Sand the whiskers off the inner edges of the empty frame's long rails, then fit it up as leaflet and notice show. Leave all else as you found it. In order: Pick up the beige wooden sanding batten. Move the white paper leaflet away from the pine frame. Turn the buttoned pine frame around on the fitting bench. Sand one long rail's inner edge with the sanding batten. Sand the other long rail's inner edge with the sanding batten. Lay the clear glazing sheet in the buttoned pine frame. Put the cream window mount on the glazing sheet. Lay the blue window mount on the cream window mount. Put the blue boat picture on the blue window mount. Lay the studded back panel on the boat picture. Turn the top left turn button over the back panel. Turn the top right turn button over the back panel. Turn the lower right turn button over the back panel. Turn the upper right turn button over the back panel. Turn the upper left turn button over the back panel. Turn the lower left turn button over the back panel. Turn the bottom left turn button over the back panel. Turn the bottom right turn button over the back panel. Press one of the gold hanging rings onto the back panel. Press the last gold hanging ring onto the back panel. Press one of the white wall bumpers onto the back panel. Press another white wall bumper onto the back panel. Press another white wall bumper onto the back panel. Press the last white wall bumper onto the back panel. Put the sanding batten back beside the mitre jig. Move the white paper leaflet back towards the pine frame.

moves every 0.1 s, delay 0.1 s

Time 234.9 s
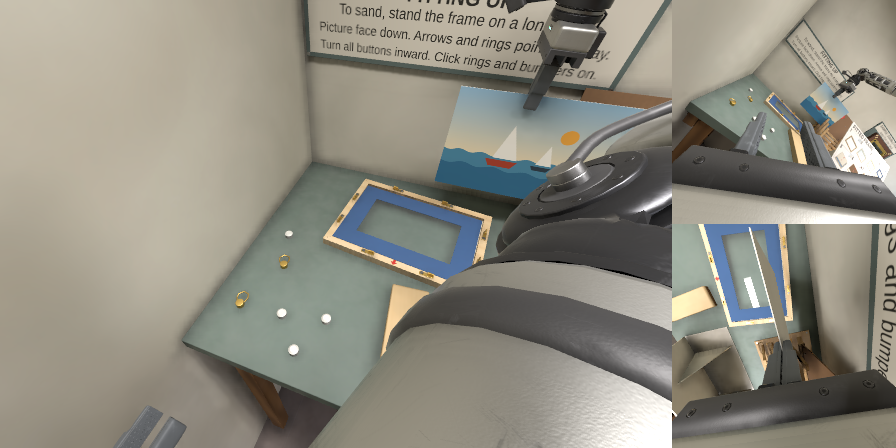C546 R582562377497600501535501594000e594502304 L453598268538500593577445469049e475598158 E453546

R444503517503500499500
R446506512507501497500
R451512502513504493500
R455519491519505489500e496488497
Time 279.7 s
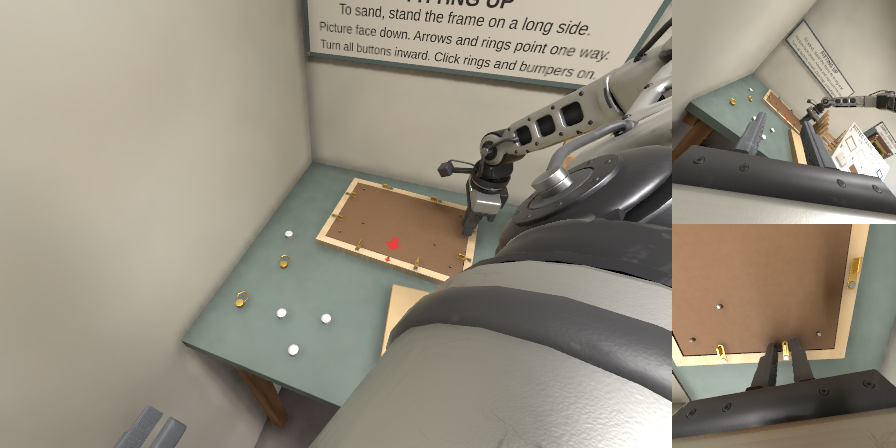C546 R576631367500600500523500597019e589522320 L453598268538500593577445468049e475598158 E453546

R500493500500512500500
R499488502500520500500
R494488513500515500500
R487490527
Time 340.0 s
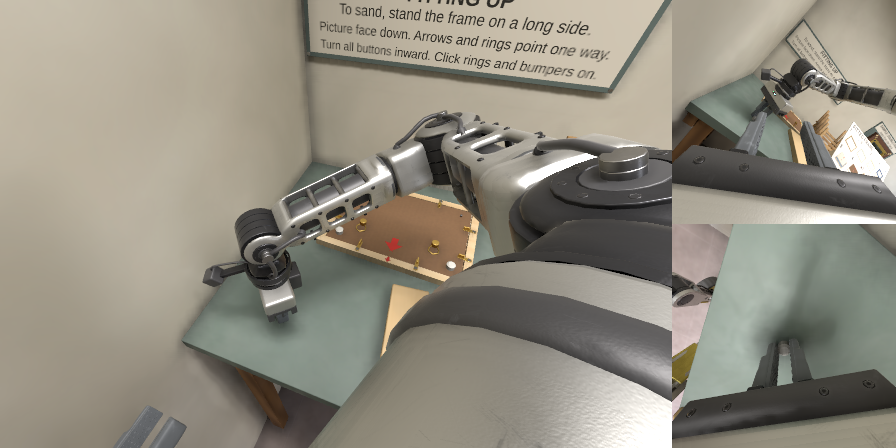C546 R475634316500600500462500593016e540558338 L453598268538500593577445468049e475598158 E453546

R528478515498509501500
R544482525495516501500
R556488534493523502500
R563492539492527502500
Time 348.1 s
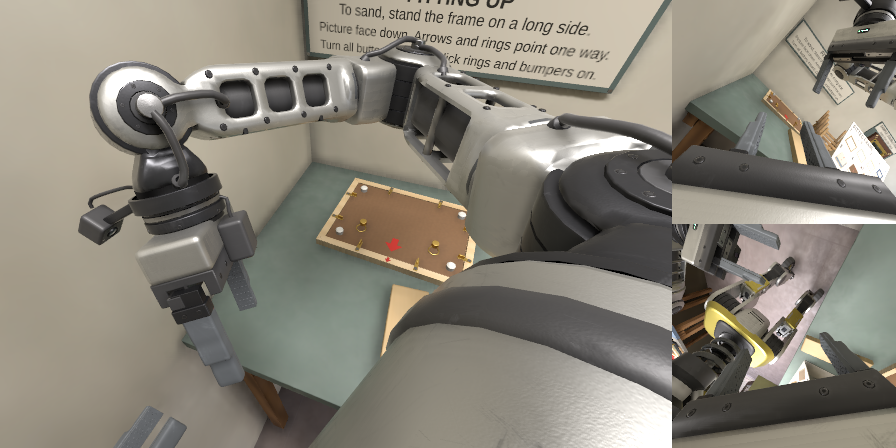C546 R476577280523589460487544589095e522539342 L453598268538500593577445468049e475598158 E453546

B500500490
B499500482
B498500475
B498500469
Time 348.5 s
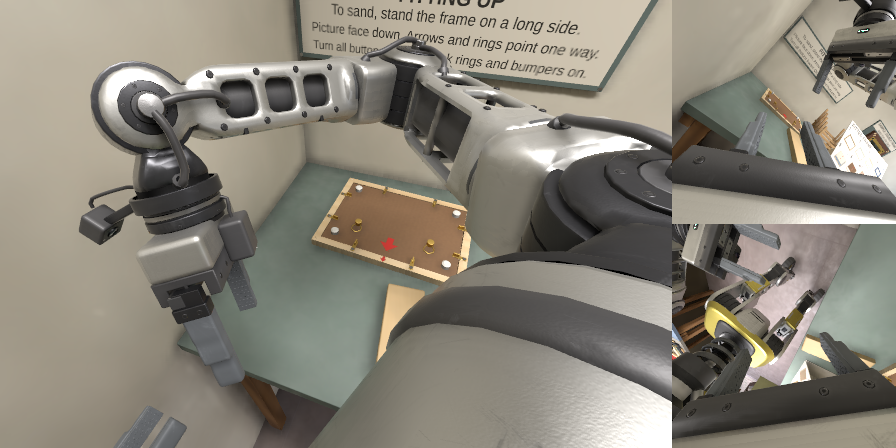C546 R476577280523589460487544589095e523540342 L453598268538500593577445468049e475598158 E453546

B498500462
B498500456
B497500450
B497500444
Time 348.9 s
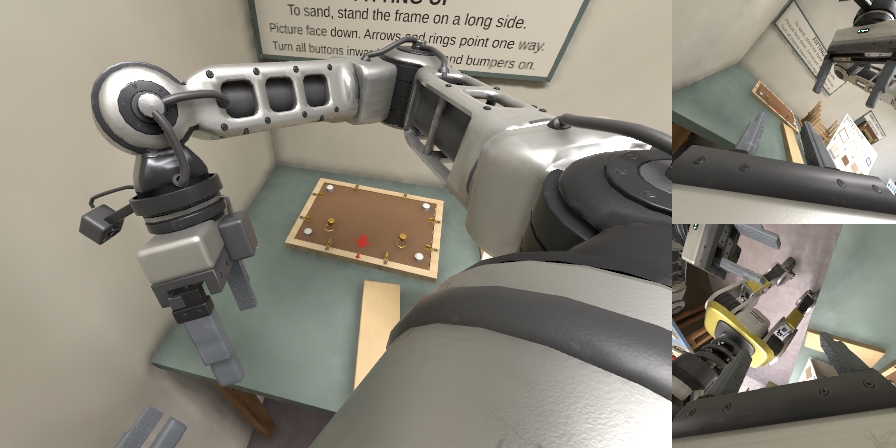C546 R476577280523589460487544589095e523540342 L453598268538500593577445468049e475598158 E453546

L501500500 B497500438
B497501434
L500500501 B496501430
R501500500 B496500426
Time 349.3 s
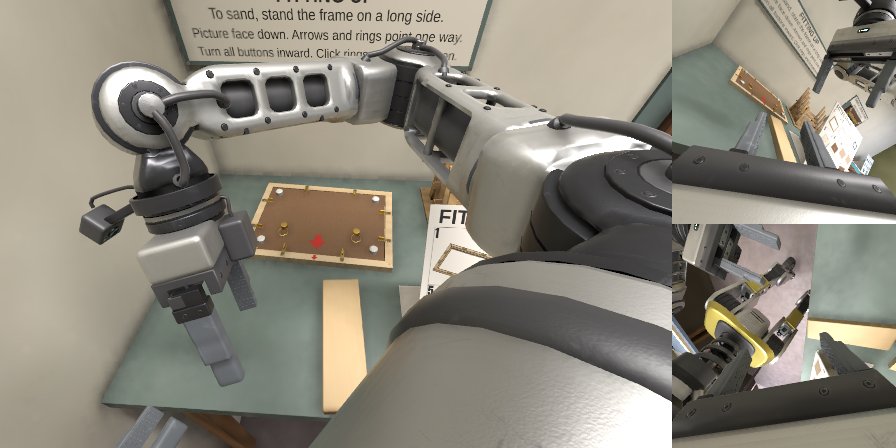C546 R476577280523589460487544589095e523540342 L454598268538500593577445468049e475598158 E453546

B496500423
B496500420
B495500418
B495500416
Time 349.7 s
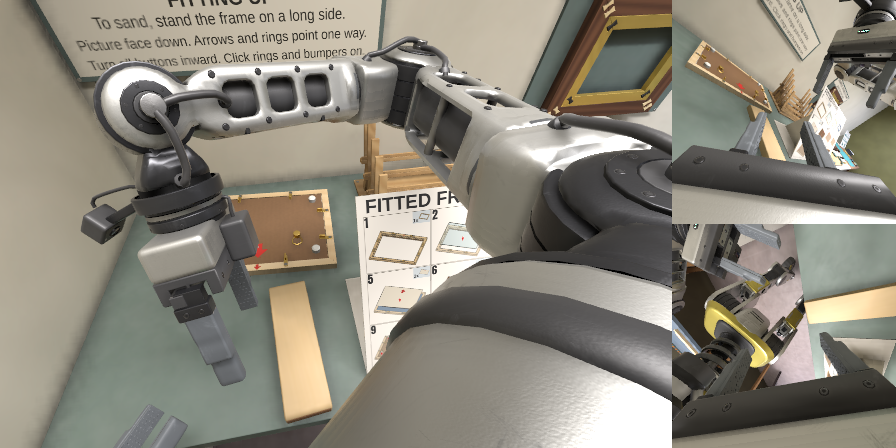C546 R476577280523589460487544589095e523540342 L454598268538500593577445468049e475598158 E453546

B496501415
B496501415
B496500416
B495500417
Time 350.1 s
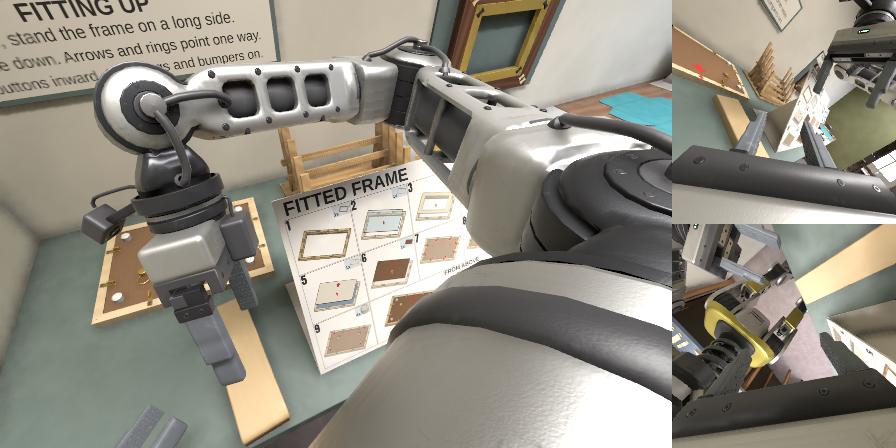C546 R477577280523589460487544589095e527540341 L454598268538500593577445468049e474598159 E453546

B495500419
B496501421
B496501423
B496500427
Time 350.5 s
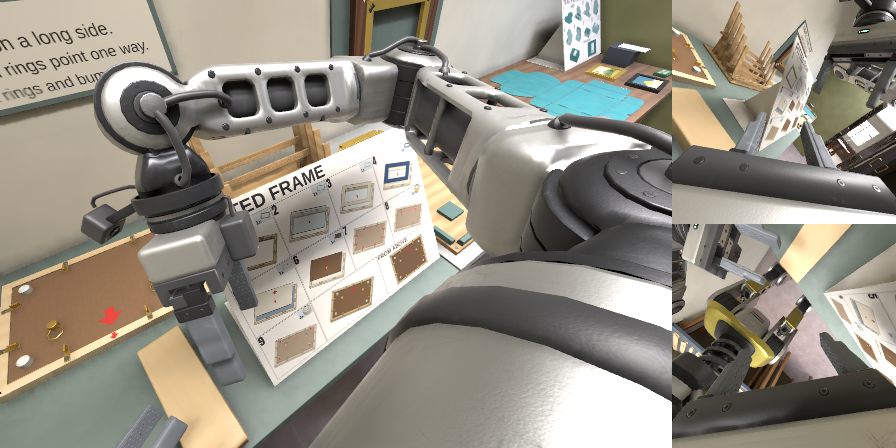C546 R476577280523589460487544589095e526540341 L454598268538500593577445468049e473598159 E453546

R500500500 B496500431
B497500435
B497500440
B497500446
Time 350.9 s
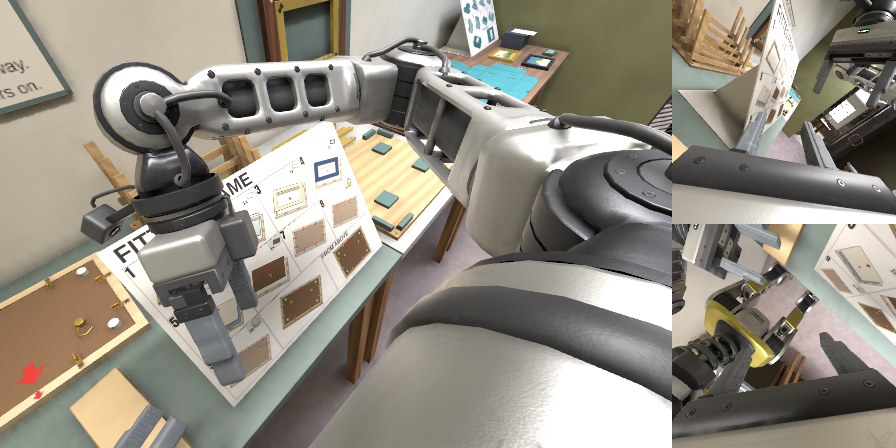C546 R476577280523589460487544589095e523540342 L453598268538500593577445468049e475598158 E453546

B497500452
L500500499 B498500458
R499500500 B499500464
R499500500 B499500470
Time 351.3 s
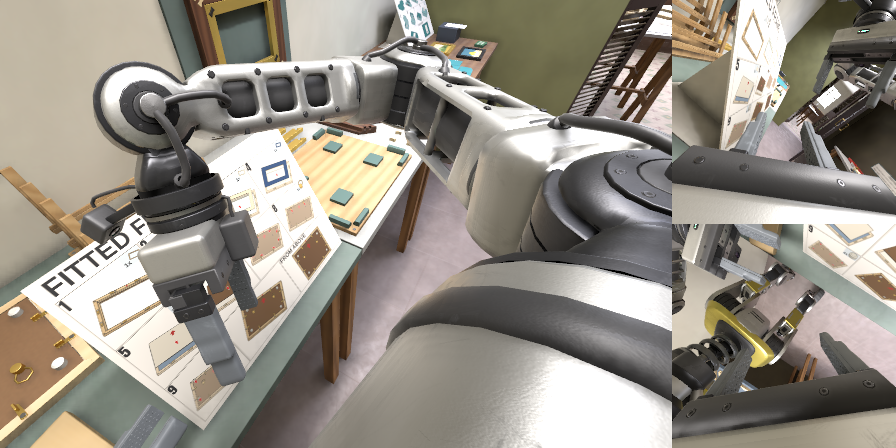C546 R476577280523589460487544589095e523540342 L453598268538500593577445468049e475598158 E453546

B499500477
B499500485
B499500492
hold
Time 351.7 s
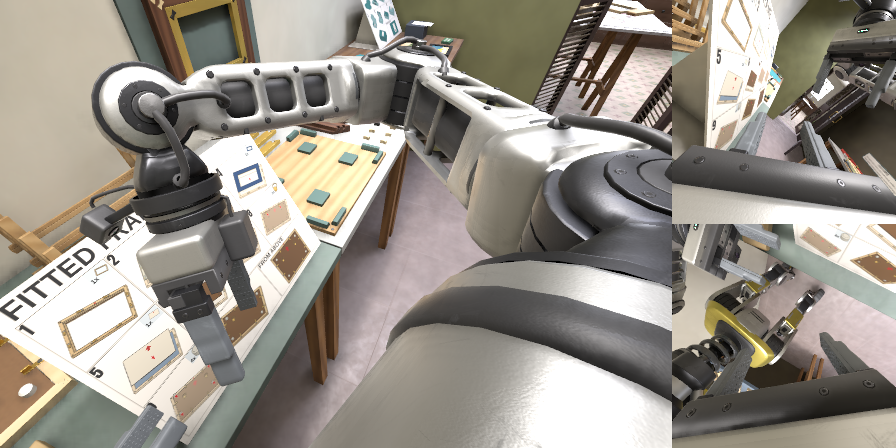C546 R476577280523589460487544589095e523540342 L454598268538500593577445468049e475598158 E453546

hold
hold
E508501
E532505
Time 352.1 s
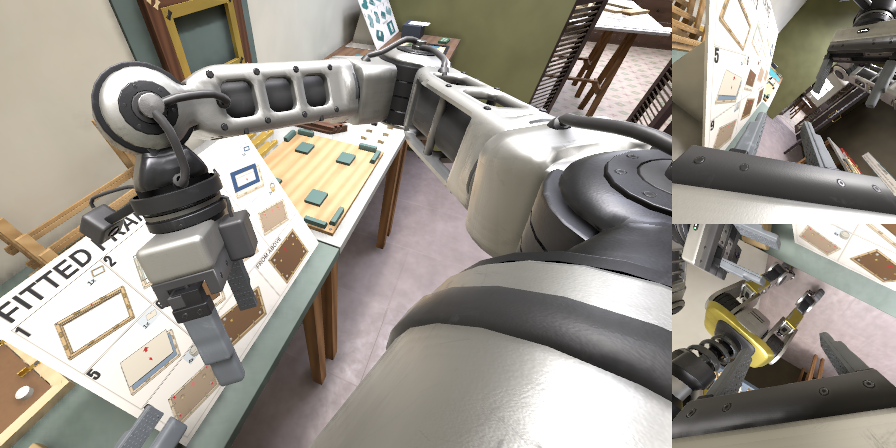C546 R477577280523589460487544589095e523540342 L454598268538500592577445468049e475598158 E453546

E564511
E592516
E602517
E592515
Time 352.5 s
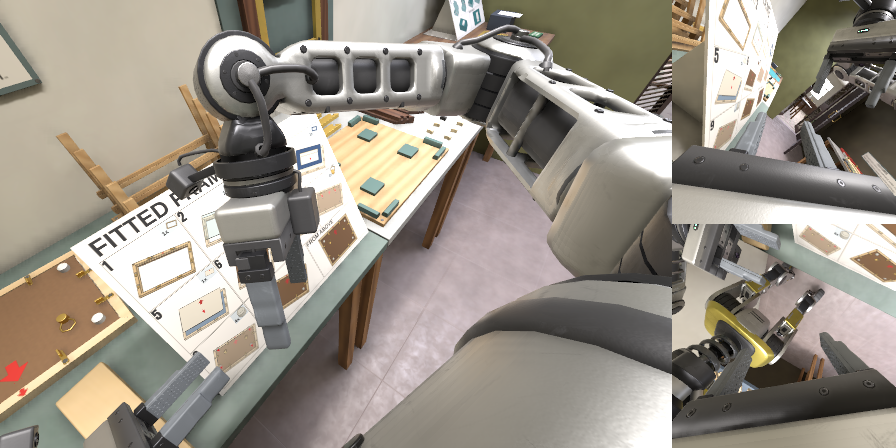C549 R495576285509589454516544588095e559538329 L469597281566500575563445445049e454597171 E472549

E563510
hold
hold
hold
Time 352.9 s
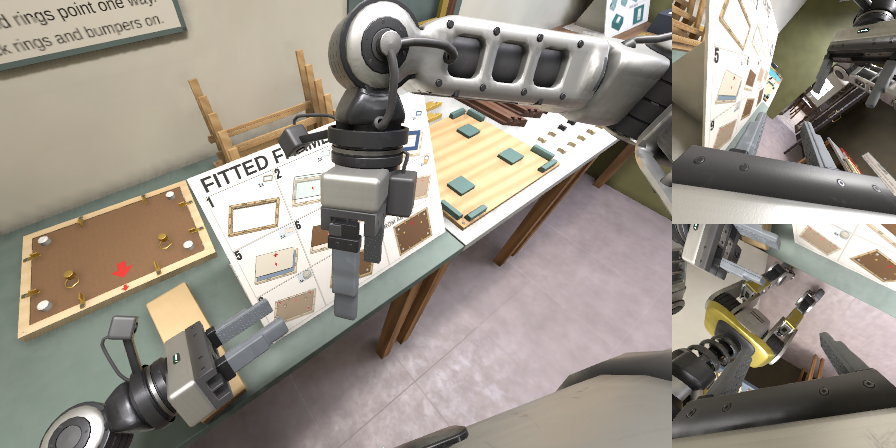C551 R507575286499589454535544583095e579538315 L481596287580500560550445433049e443596182 E484551

hold
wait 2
R491505497501500503500 L491495504498502499500
R479510494503501506500 L480489508496505498497
R462519491506501509500 L465482514494509497500
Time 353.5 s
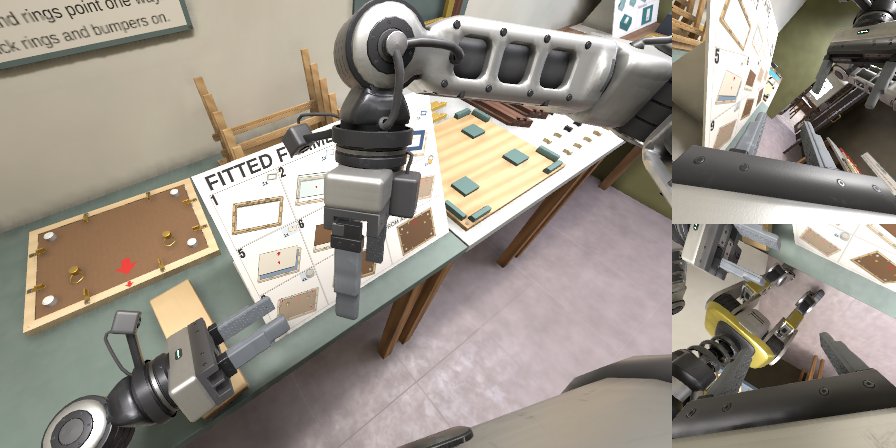C551 R506576285497589454534544583095e579538314 L480595288581500559548444433049e441597183 E484551

R448526487509502513500 L453476520492512496496
R441529484510502516500 L446471523491514496500
R439529484510502517500 L445469523490515496497
R439529485510503517500 L445469523490514496500
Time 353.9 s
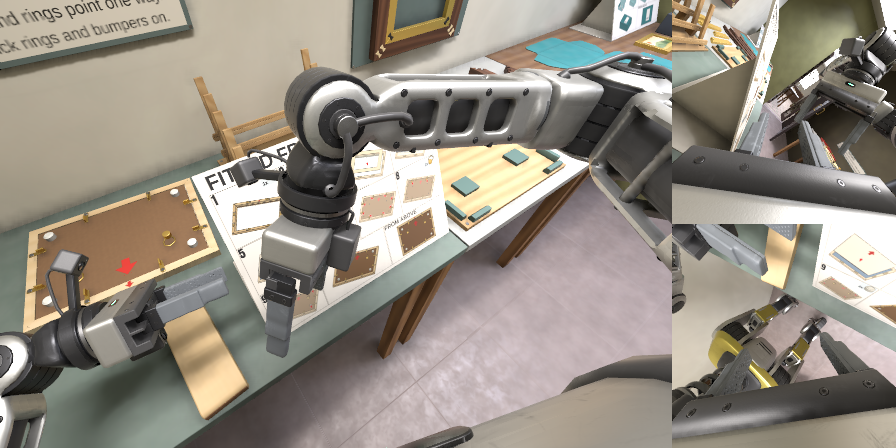C551 R486586280480592465529540587095e566545317 L462586295590502544534434433042e422599201 E484551

R440529486510504516500 L445470524490512497500
R445529492511507512500 L449472526491509502500
R452529500512512508500 L454474529492505509497
R461529511512520502500 L459478534494499518500
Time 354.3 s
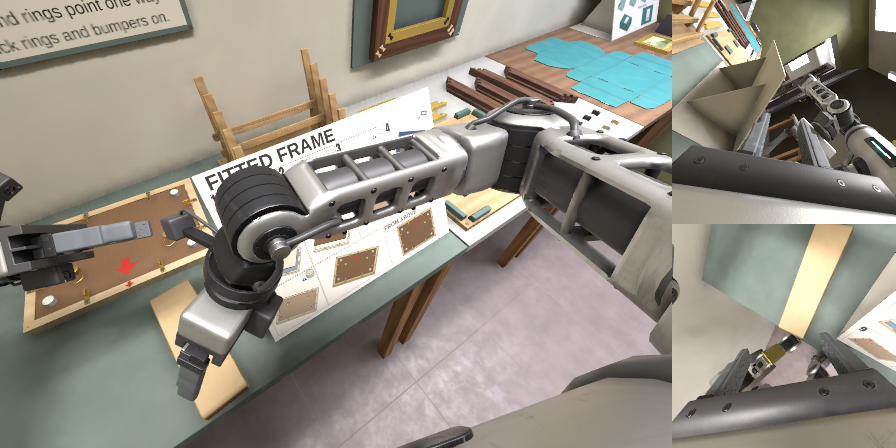C551 R461598274460589480527532591095e549554315 L439573306596505526520424439039e403590224 E484551

R468530520513526497500 L463482538496493526500
R474530526513529493500 L465484541497489532500
R479529528512530491500 L467485540497488533500
R485522524510526492500 L473488533498490528500
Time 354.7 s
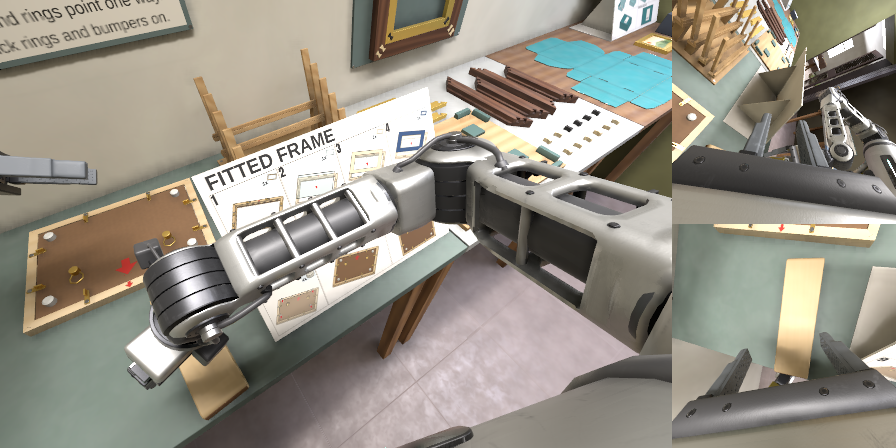C551 R445613283464592515561512578095e527561307 L420564323583545533556435449036e389568244 E484551

R491515517508518494500 L481492524499493520500
R496508509505510497500 L490496512500496511500
R499503503 L497498504500498504500
hold
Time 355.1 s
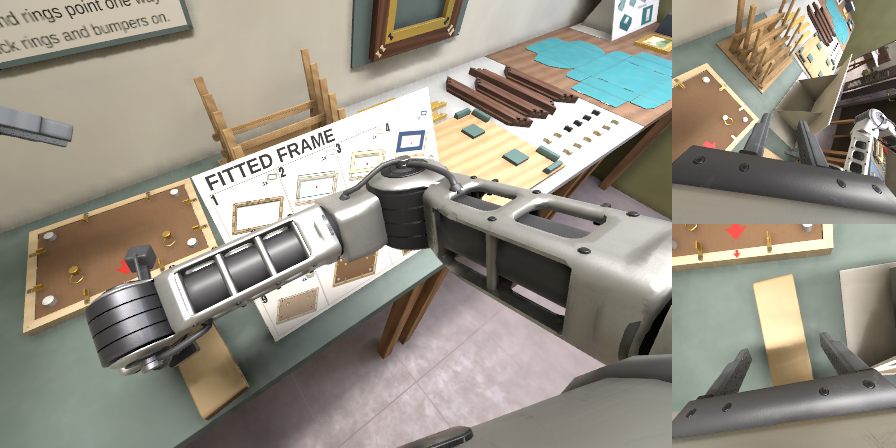C551 R442619289476592531578500562095e520563303 L413561332566564538574450456036e387561249 E484551

hold
hold
hold
R500504501
R499508501500500500497
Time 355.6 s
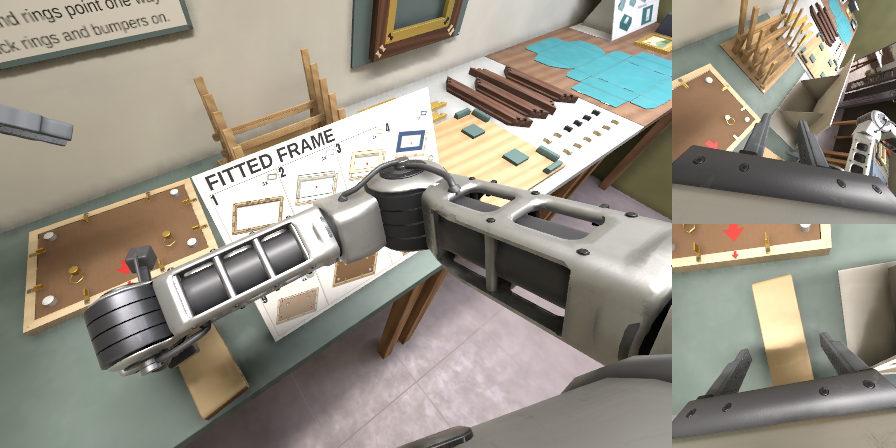C551 R442619289476592531578500562095e520563303 L413560332566564538574450456036e387561249 E484551

R499514501
R499519500499500500495
R499522500
R498521500
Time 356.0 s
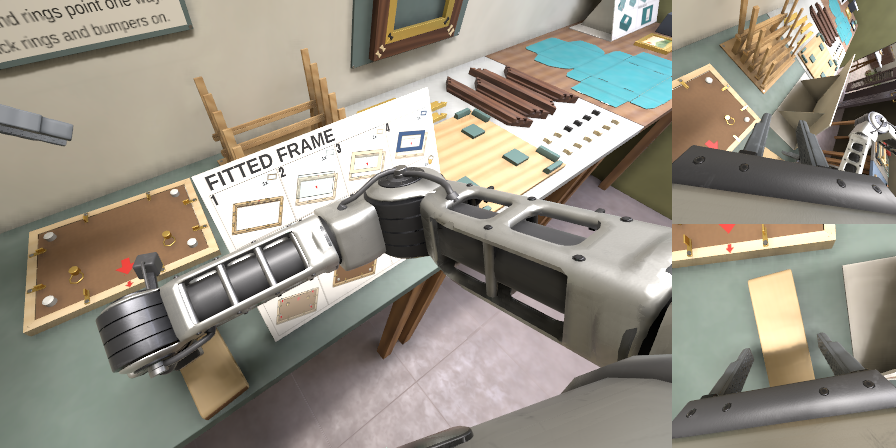C551 R442624289476592530578500562089e520565302 L413560332566564538574450456036e387561249 E484551

R499517501
R499512501
R499506500
R500502500501499500460
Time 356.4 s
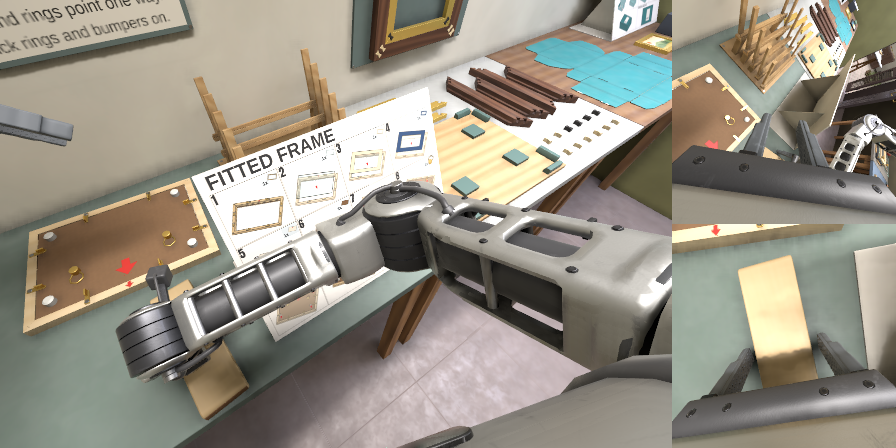C551 R441632289476592530578500562089e520568300 L413560332566564538574450456036e387561249 E484551

R500500500501499500460
R500500500500500500460
R500500500500500500490
R500499500500500500490
R500494500500500500490
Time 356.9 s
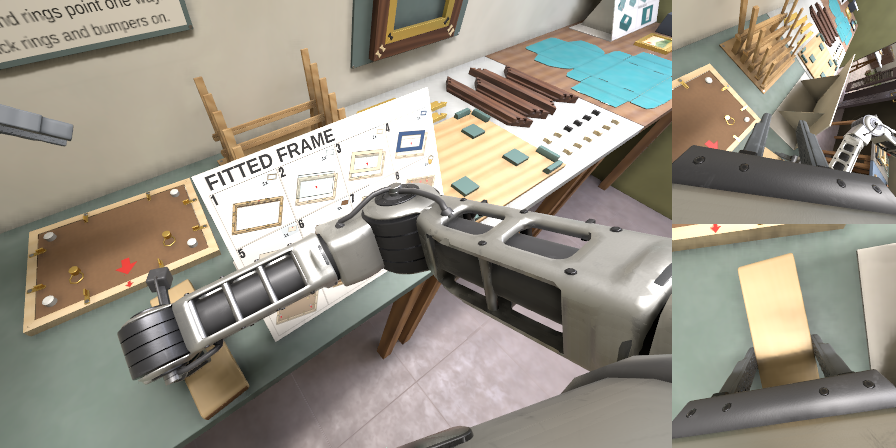C551 R441632289476592530578500563071e520568300 L413560332566564538574450456036e387561249 E484551

R500487500
R500478500
R500469500e499485509
R501464500499500501500e500482511
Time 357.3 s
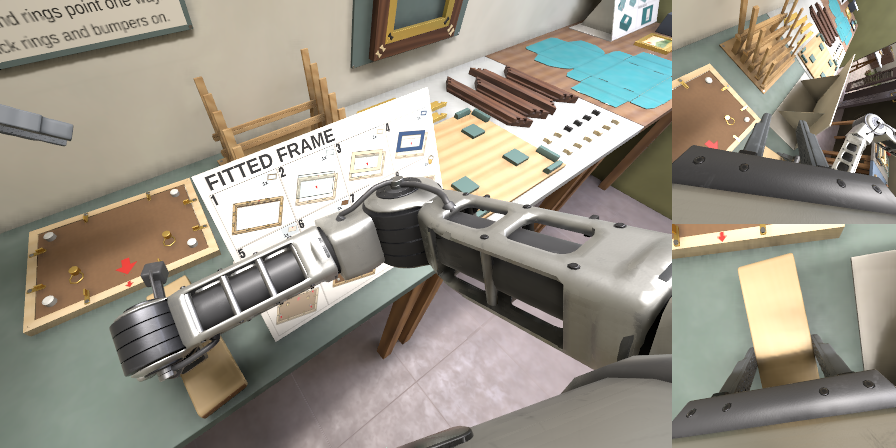C551 R441627289476592530578500563071e520566301 L413560332566564538574450456036e387561249 E484551

R502462501498499502500
R507457502496497505500
R511450503492495510500
R517443504488492514500
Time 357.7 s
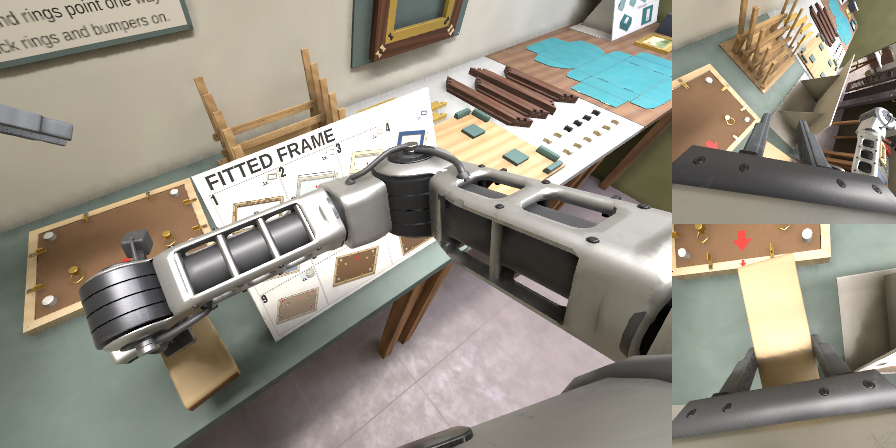C551 R442610290471592527576505564071e523559307 L413560332566564538574450456036e387561249 E484551

R520438505485490517500
R522435505484489519500
R523434505484490519500
R524435506484490518500
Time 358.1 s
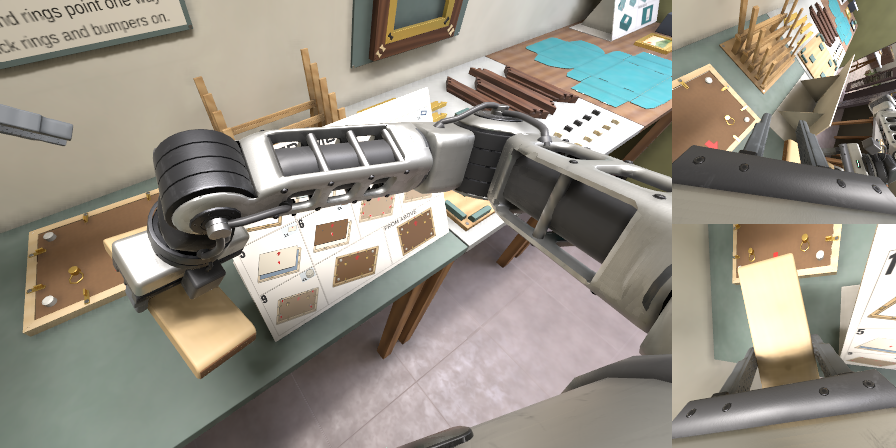C551 R450584291448585503562536570071e545554315 L413560332566564538574450456036e387561249 E484551

R525438509486491517500
R531449516490496513500
R537463523494501508500 L502500500
R545479532499506502500 L511498501499502497500
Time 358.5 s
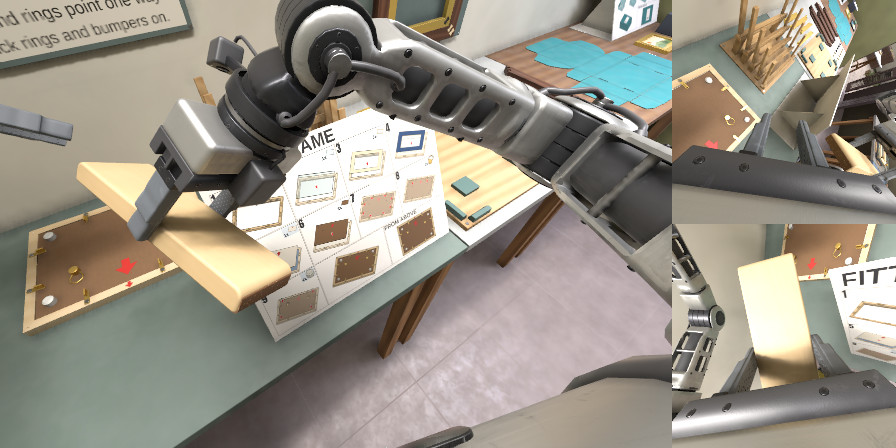C551 R462559296430569481543561566071e565552315 L413560332566564538574450456036e387561249 E484551

R551491540503511496500 L523496502498504492500
R555498544505514493500 L542493503497507486500
R557501546507515492500 L558491504496509481500
R558502547507516492500 L567489505495510478500
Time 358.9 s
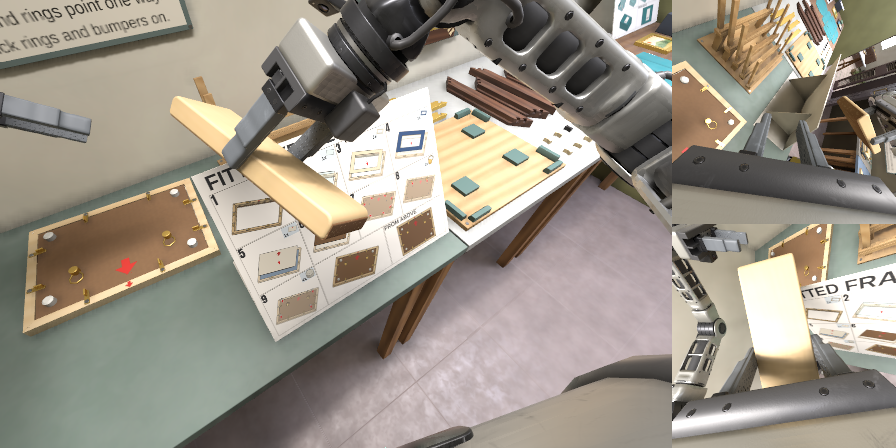C551 R483553311430571493553558562071e585547310 L423559333575557533565441453036e391563253 E484551

R558502547507516491500 L568487505495511477500
R558502547507516491500 L567487505496511477500
R558501546508516491500 L566489506496511480500
R559501546508516491500 L563493510498510488500
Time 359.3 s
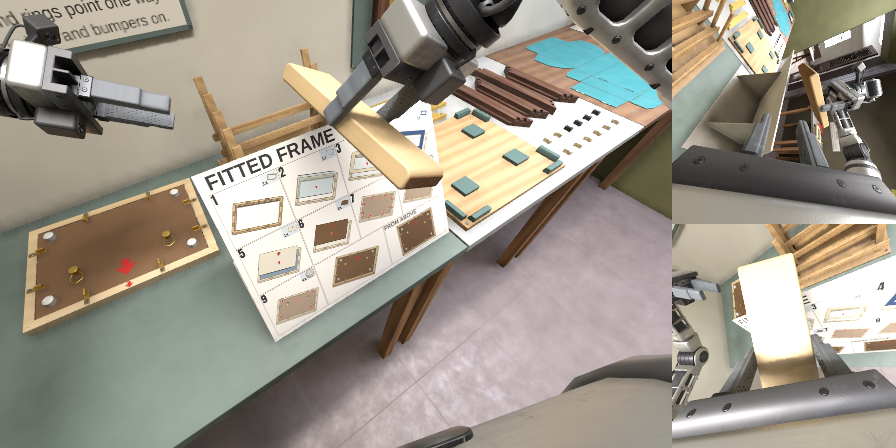C551 R508554331441579516573544552071e602542300 L452554335594530516534420450036e404570262 E484551

R559500546507516492500 L559497515502509497500
R559500545507515492500 L554505521506507508500
R558501544507515490500 L549512526510506519500
R558507539503516486500e503493497 L545515529513505526500
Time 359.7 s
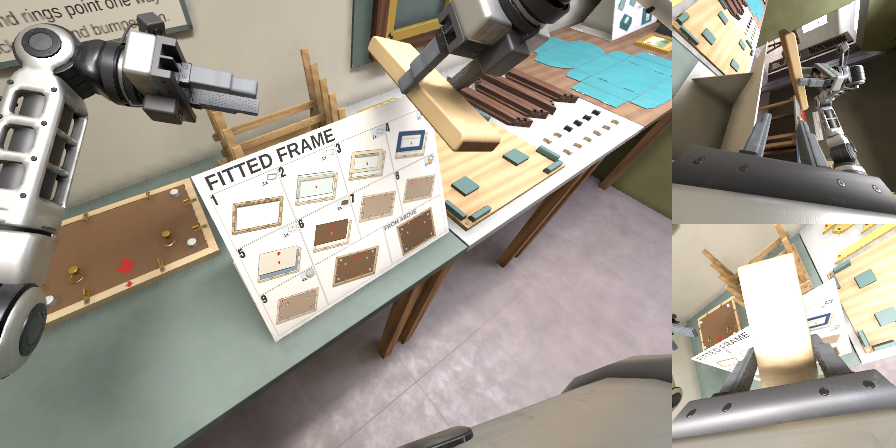C551 R534554351457583537588529538071e610538291 L478553341597525503522419445036e419568273 E484551

R556513532497516482500e496495506 L541516531514504529500
R546514522494513482500 L532514526512503525500
R531512513494509485500 L521510519508501518500
R515507506497505491500 L508505510504500509500
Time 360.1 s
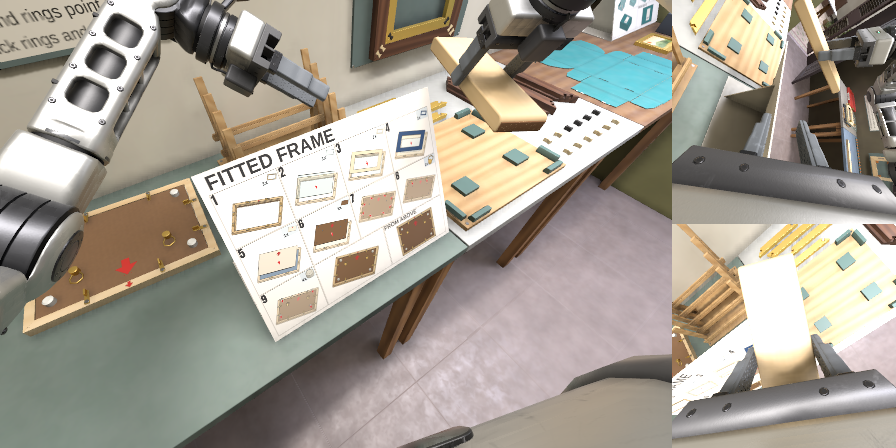C551 R559559365490591540599504515071e609536293 L497559353580560504545446429036e434549286 E484551

R503502502499501497500 L501501503502500503500
R499499500
hold
hold
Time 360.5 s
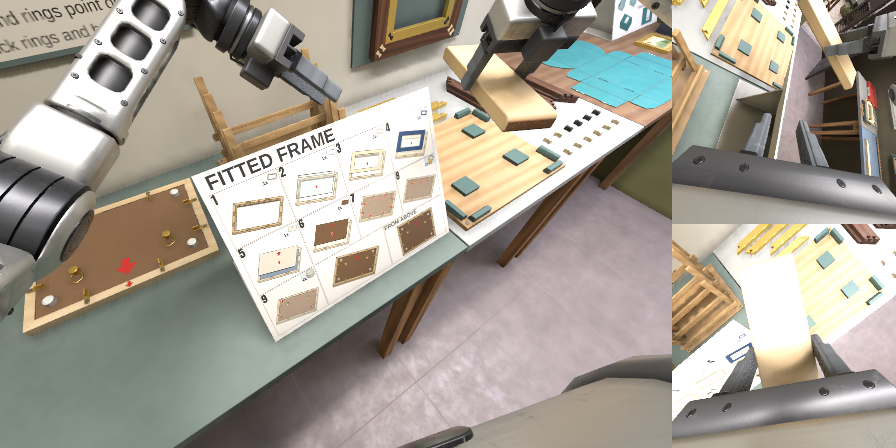C551 R561560366495592539599500513071e608536294 L498560355576564506547450428036e436548287 E484551

hold
hold
hold
R500499499
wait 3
L501503498
L502507496
L504513494
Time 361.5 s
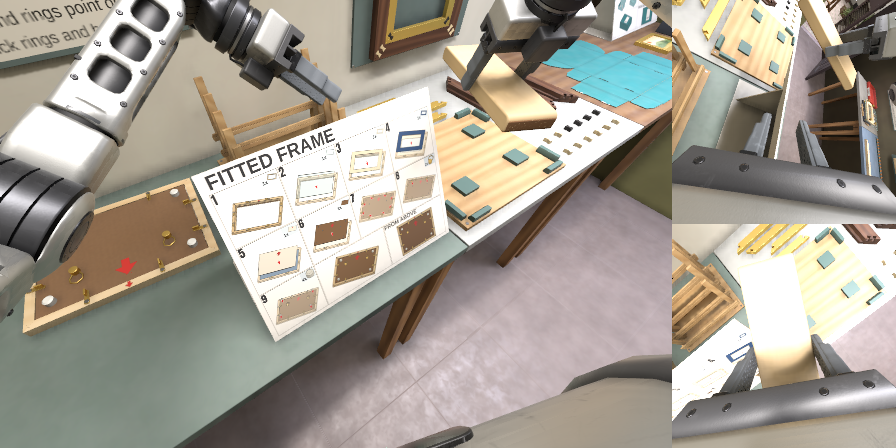C551 R561560366495592539599500513071e608536294 L499560355576564506547450428036e435548287 E484551

L505517492
L506519491500499500500
L506518491
L505515492
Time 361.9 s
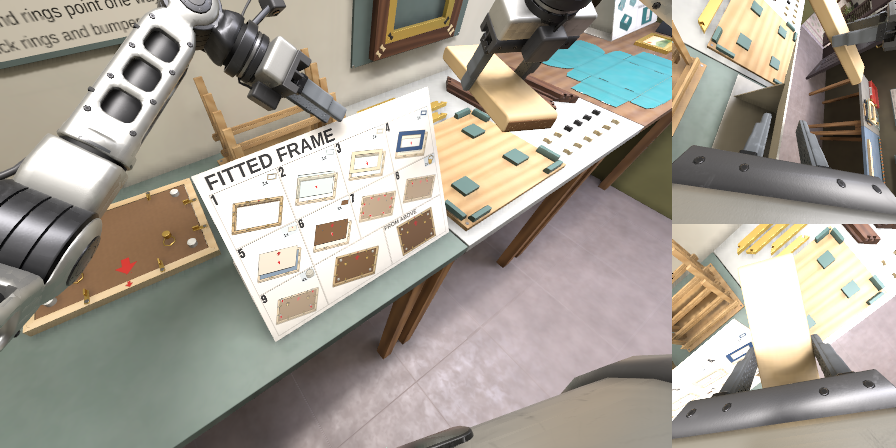C551 R561560366495592539599500513071e608536294 L501568351576564507548450428036e434557284 E484551

L503511495
L502506498
L501501499
hold
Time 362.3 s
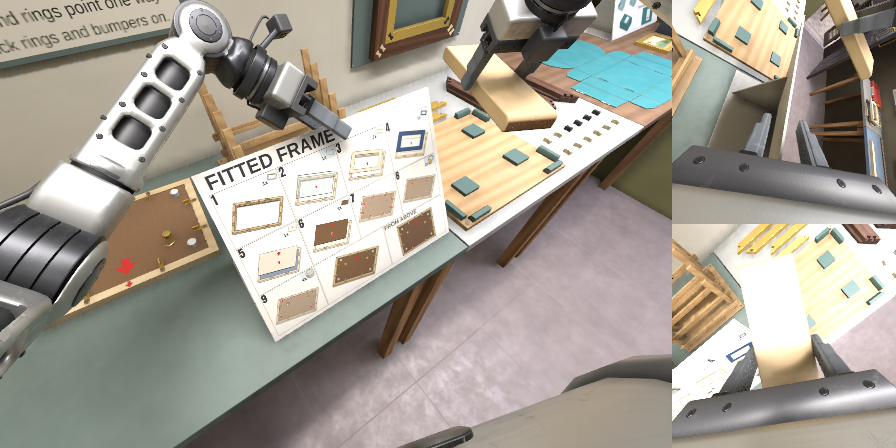C551 R561560366495592539599500513071e608536294 L502572349576564507548450428036e434559282 E484551

hold
L499500500500500500494
hold
L500500500500500500494
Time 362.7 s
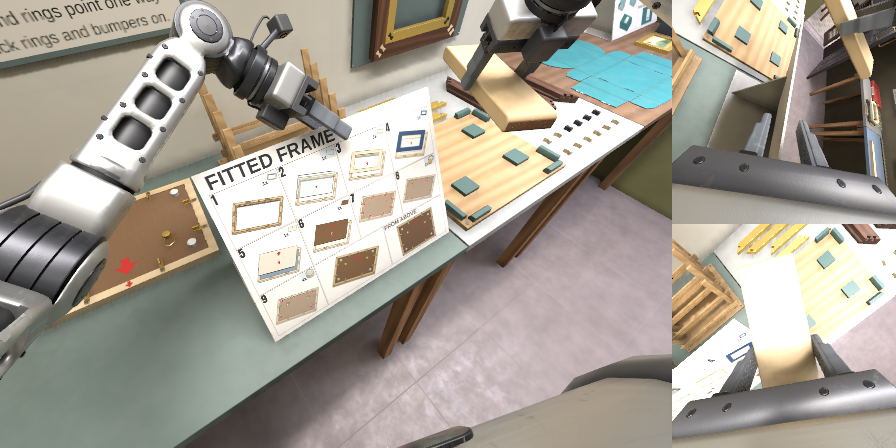C551 R561560366495592539599500513071e608536294 L502572349576564506548450428030e434559282 E484551

hold
L500500500500500500494
hold
L500500500500500500494
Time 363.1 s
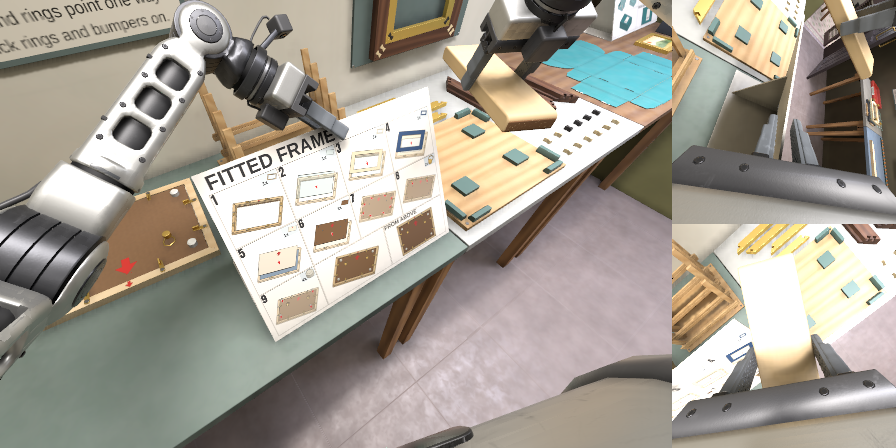C551 R561560366495592539599500513071e608536294 L502572349576564506548450428020e434559282 E484551

hold
L500500500500500500495
hold
L500499499500500500497
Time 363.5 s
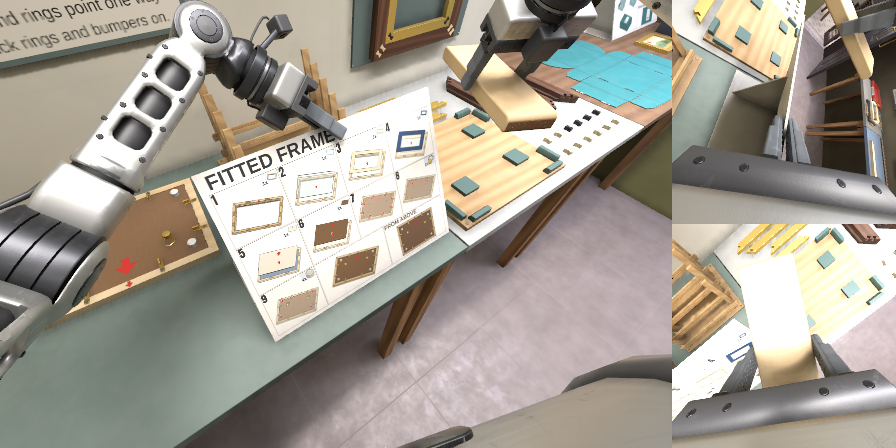C551 R561560366495592539599500513071e608536294 L502572349576564506548450428007e434559282 E484551

hold
L500499500
L500496500
L500492500500500500497
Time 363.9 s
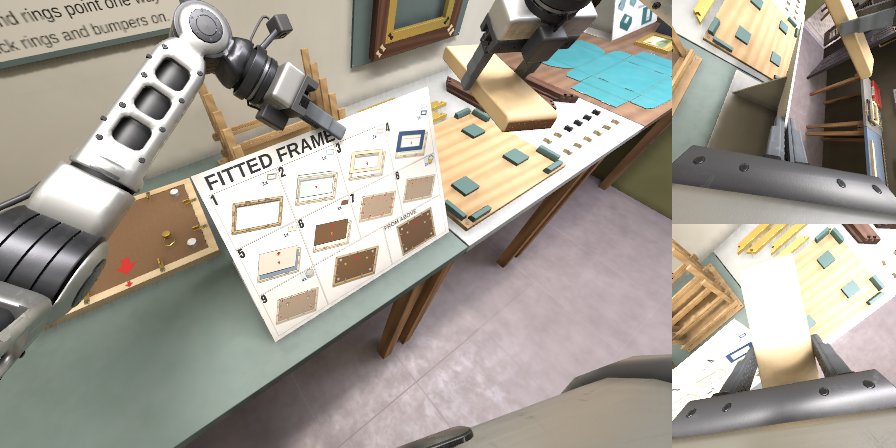C551 R561560366495592539599500513071e608536294 L502572349576564507548450428003e434559282 E484551

L500485500
L499480499
L495479496500500500504e493491502
L489484493e488496499
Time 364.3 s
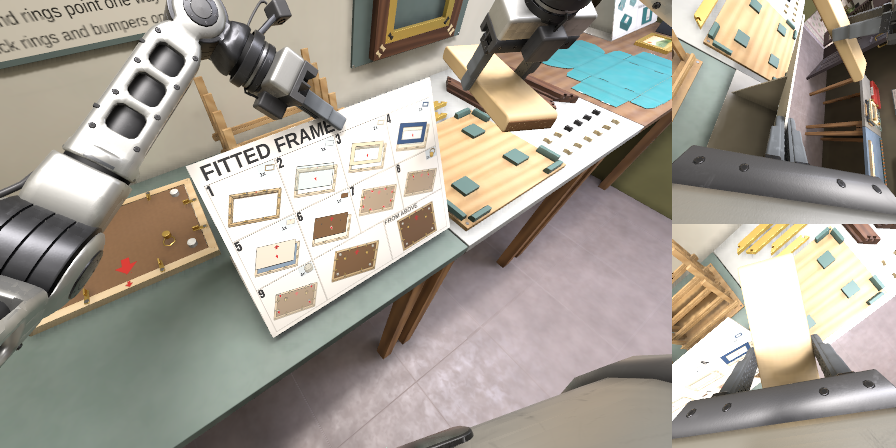C551 R561560366495592539599500513071e608536294 L502567349576565507548450428003e433557283 E484551

L481490487e481504494
L474496481499500499500
L469499478
L468500478499499499500
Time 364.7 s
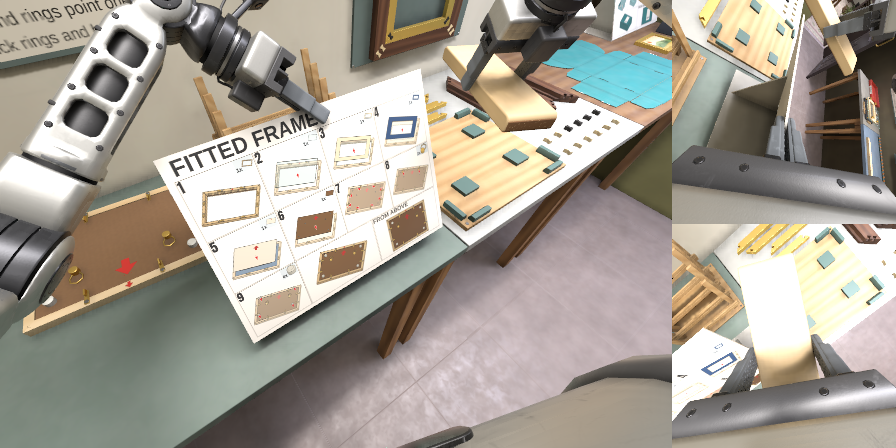C551 R561561366495592539599500513071e608536294 L494562344576565507549451428003e425558281 E484551

L467500478
L467500477
L468501477500500500500
L470502478
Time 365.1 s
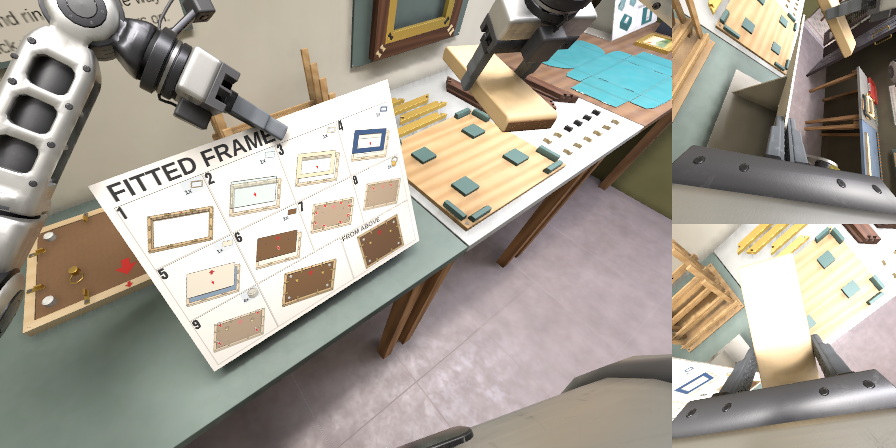C551 R561561366495592539599500513071e608536294 L479563333576564508549450429003e411565271 E484551

L474503482
L479505486
L487509491
L493512495
